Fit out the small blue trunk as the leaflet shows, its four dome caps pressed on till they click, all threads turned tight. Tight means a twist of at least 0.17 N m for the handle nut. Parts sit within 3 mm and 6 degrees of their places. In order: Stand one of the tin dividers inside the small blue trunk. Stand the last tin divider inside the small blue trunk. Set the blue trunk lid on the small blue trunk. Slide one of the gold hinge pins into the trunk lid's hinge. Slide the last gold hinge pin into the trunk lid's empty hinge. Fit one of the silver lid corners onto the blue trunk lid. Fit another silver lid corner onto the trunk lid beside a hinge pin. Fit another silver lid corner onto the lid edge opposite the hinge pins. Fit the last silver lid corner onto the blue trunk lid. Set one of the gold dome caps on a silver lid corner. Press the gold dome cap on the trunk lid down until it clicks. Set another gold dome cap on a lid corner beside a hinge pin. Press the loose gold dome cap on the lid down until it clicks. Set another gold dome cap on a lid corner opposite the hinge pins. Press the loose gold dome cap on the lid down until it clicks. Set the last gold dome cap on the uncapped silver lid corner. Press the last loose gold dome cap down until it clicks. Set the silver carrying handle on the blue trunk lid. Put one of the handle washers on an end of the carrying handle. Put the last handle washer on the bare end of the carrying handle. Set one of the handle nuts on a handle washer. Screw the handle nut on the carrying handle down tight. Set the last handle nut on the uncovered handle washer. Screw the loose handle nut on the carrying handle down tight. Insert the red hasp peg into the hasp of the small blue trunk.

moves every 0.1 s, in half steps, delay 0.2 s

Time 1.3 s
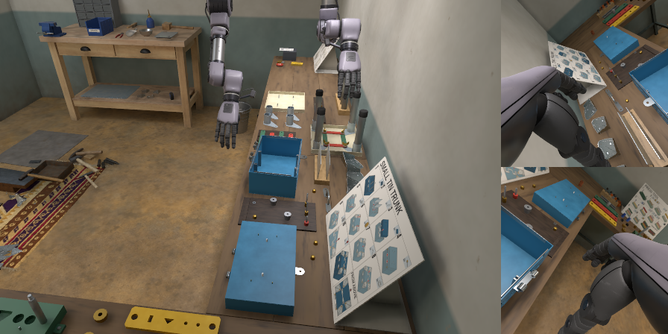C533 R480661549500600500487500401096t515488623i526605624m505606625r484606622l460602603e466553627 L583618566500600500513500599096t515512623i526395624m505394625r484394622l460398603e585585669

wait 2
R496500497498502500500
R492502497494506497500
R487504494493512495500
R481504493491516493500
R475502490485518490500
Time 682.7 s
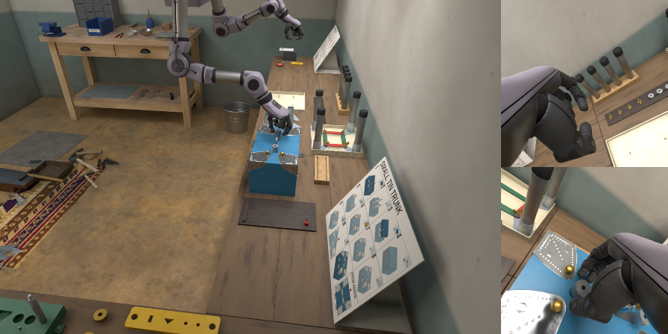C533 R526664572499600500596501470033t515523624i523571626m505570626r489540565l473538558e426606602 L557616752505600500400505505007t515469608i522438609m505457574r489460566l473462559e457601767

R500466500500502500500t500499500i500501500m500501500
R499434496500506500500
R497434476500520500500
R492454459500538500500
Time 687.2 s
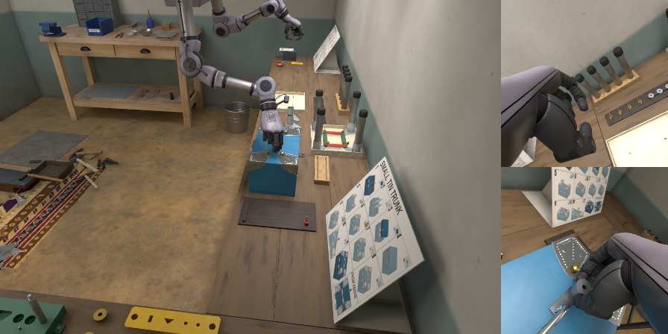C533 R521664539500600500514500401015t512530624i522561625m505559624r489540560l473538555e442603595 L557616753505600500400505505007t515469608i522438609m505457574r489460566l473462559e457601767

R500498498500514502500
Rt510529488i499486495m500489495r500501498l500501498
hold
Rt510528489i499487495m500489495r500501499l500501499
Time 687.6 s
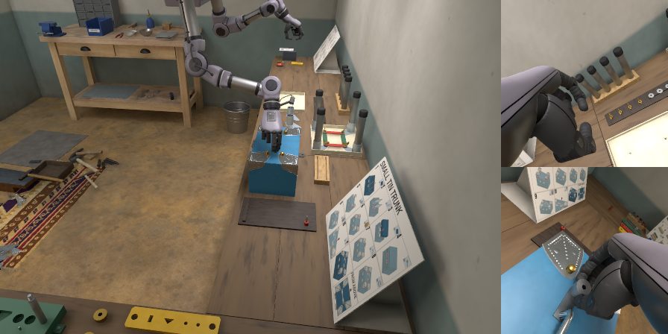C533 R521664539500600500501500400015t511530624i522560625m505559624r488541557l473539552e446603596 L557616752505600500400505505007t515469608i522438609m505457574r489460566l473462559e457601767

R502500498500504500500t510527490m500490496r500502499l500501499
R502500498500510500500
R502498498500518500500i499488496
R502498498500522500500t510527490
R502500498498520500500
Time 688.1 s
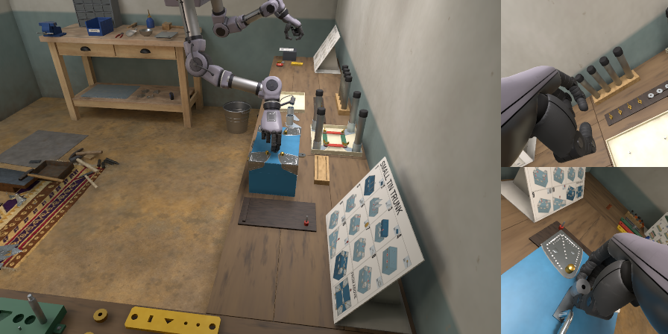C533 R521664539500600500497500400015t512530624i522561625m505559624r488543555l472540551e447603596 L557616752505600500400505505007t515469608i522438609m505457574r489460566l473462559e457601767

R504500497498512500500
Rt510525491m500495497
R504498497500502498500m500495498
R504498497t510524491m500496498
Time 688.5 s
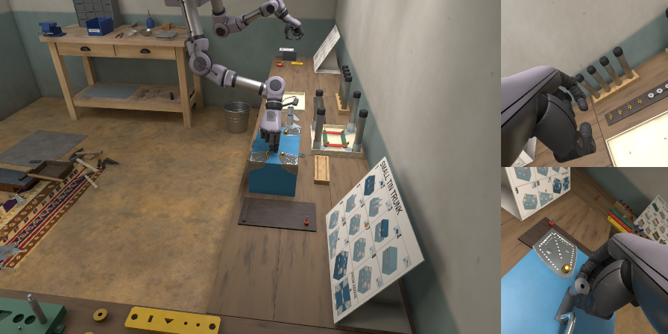C533 R520664539499600500486499401014t512530624i522561625m505557623r488543555l472540551e450603597 L557616753505600500400505505007t515469608i522438609m505457574r489460566l473462559e457601767

Rt510524491
R504498497500502500500
R504498497500506500500
R504498497500508500500
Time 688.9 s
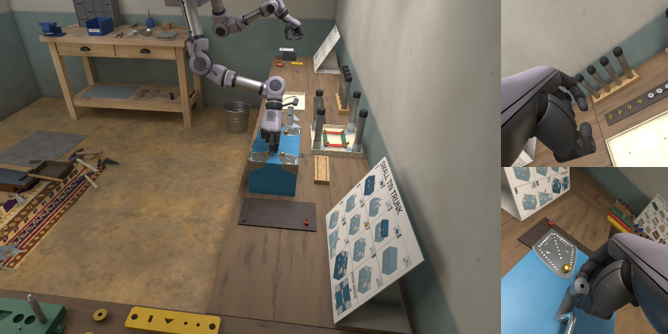C533 R520664539500600500485500401014t513530624i522562625m505557624r488543555l472540551e450603597 L557616752505600500400505505007t515469608i522438609m505457574r489460566l473462559e457601767

R504498497500510500500t511525491i499486495
R504500497500510500500
hold
hold
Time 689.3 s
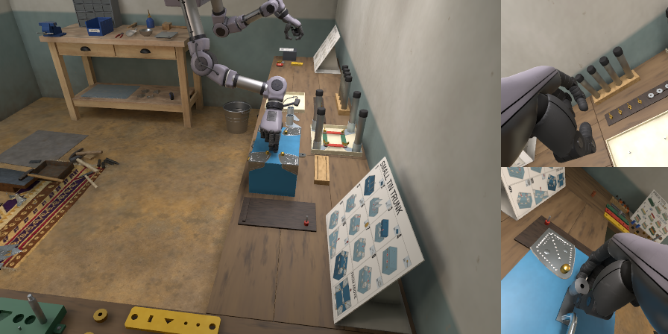C533 R520664539499600500479500402014t513530624i522562625m505557623r488543555l472540551e452602597 L557616753505600500400505505007t515469608i522438609m505457574r489460566l473462559e457601767

R506498497500502498500
hold
Rt509519494i499488496m500498499
Rt503507499i500496499m500499500
Rt500499500i500501500m500501500
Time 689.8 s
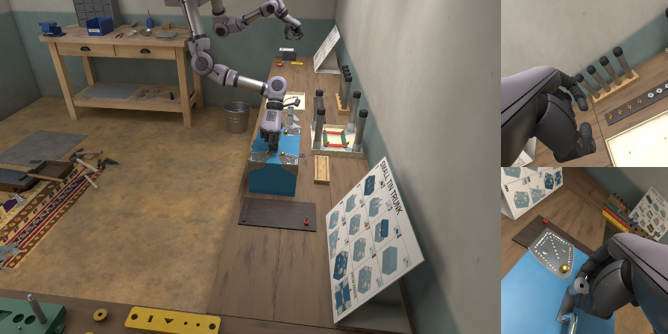C533 R520664539500600500478500402015t513530624i522563625m505556623r488543555l472540551e452602597 L557616752505600500400505505007t515469608i522438609m505457574r489460566l473462559e457601767

hold
Rt501500500i500501500m500501500
Rt501500500i500501500m500501500
Rt502498500i500503500m500503500
Rt502495500i501506500m500510501r500499503l500499502
Rt503494500i501506500m500513501r500497506l500499504
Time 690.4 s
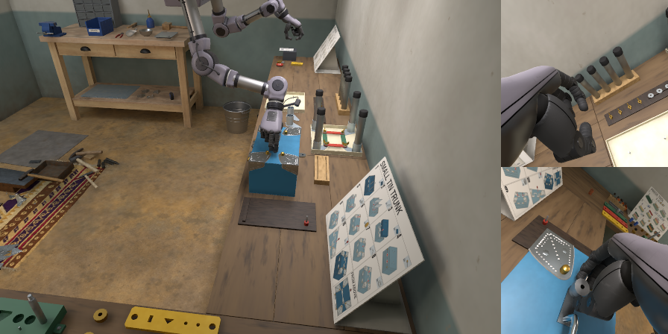C533 R520664539500600500478500402020t512527624i522564626m505558623r488543555l472540551e452602597 L557616752505600500400505505007t515469608i522438609m505457574r489460566l473462559e457601767

Rt502497500m500511501r500497506l500499504
Rt501500500m500504501r500498506l500499505
Rr500500505l500499504
Rl500499503
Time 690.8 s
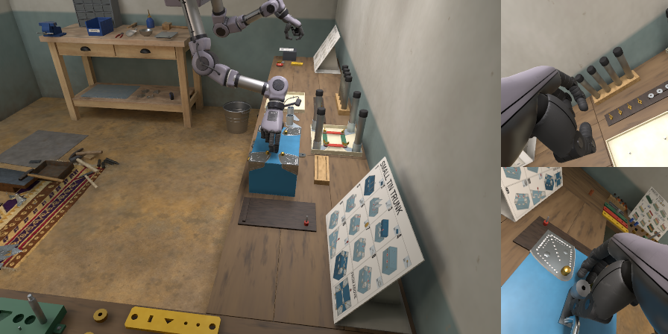C533 R521664539500600500478500402035t515522624i523571626m505571625r489540561l473539555e452602597 L557616752505600500400505505007t515469608i522438609m505457574r489460566l473462559e457601767

Rt500501500m500499500r500500502l500500502
Rl500500501
hold
hold
R500478500
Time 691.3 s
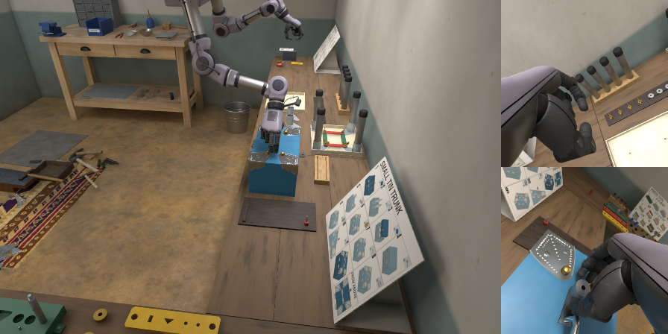C533 R521664539500600500478500402033t515523624i523571626m505570625r489540566l473538559e452602597 L557616752505600500400505505007t515469608i522438609m505457574r489460566l473462559e457601767

R500456500
R500452498
R500462500
R500480500
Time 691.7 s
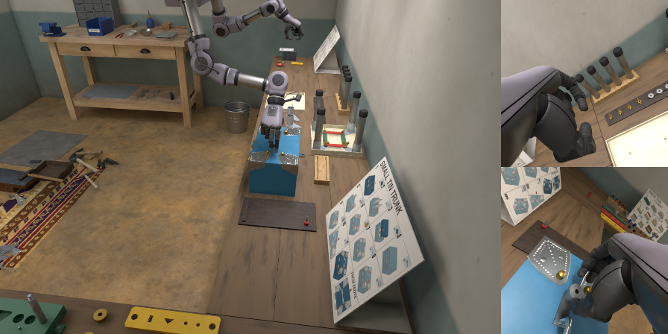C533 R521657539500600500478500402033t515523624i523571626m505570625r489540566l473538559e451602596 L557616752505600500400505505007t515469608i522438609m505457574r489460566l473462559e457601767

R500494500
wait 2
Rt500499500i500502500
Rt500492502i501510502m500492496
Rt500479502i502522502m500481479
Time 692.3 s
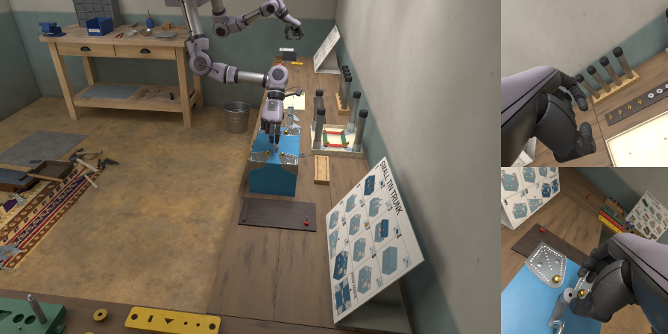C533 R521654539500600500478500402033t515523624i523571626m505570625r489540566l473538559e450602595 L557616752505600500400505505007t515469608i522438609m505457574r489460566l473462559e457601767

Rt500472500i502525500m500475460
Rt500474497i502523497m500483459
Rm500495476
Rm500498491
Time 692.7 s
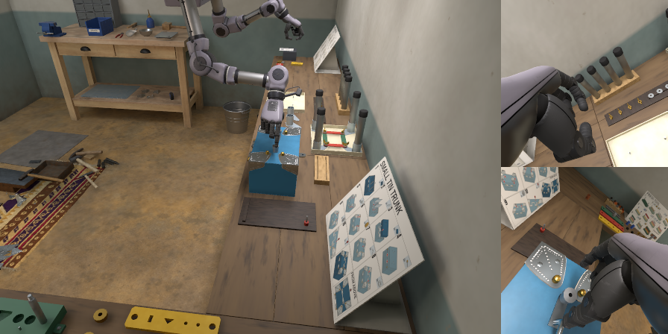C533 R521654539500600500478500402061t515495625i525599626m505544586r489540566l473538559e450602595 L557616752505600500400505505007t515469608i522438609m505457574r489460566l473462559e457601767

Rm500500495
hold
hold
hold
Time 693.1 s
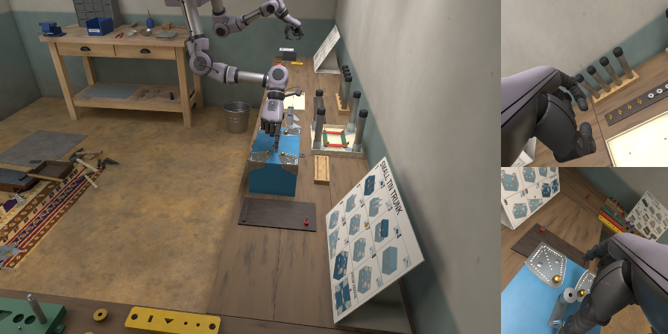C533 R521654539500600500478500402071t515488623i526605625m505544575r489540566l473538559e450602595 L557616752505600500400505505007t515469608i522438609m505457574r489460566l473462559e457601767

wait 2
R510494517500488500500t500506501i499494501
R521488535502474500500t500510501i499491501
R532486554504462497500t500512501i499489501
R539486563505454495500t500511498i499490499
